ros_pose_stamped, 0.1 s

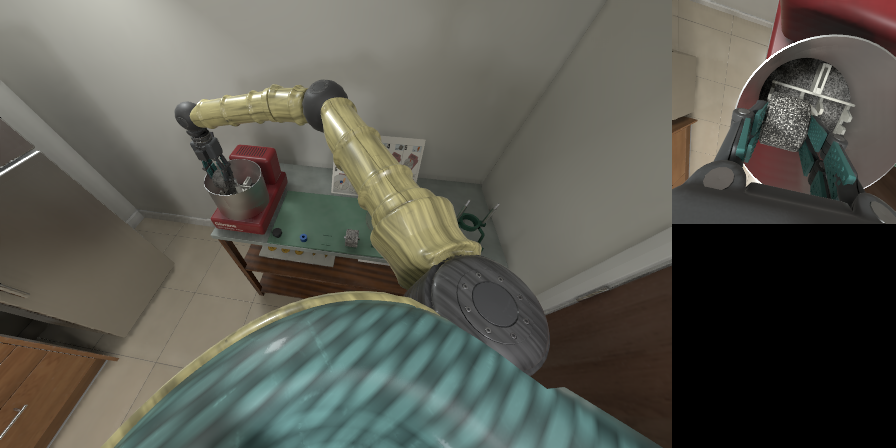R 964 -144 250, 0 -1 -100, -76 -65 0, 52. Base. Head -39 52. Camera 109 -48 841, 47 -39 -79, -64 -77 0
pose: {position: {x: 0.9645, y: -0.1442, z: 0.2500}, orientation: {x: 0.909, y: -0.416, z: 0.002, w: 0.002}}
gripper: {position: 0.0516}
base: {forward: 0.0000, left: 0.0000, turn_left: 0.000}
head: {pan: -0.689, tilt: 0.910}

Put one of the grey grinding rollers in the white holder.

pose: {position: {x: 0.9636, y: -0.1446, z: 0.2473}, orientation: {x: 0.909, y: -0.416, z: 0.002, w: 0.003}}
gripper: {position: 0.0418}
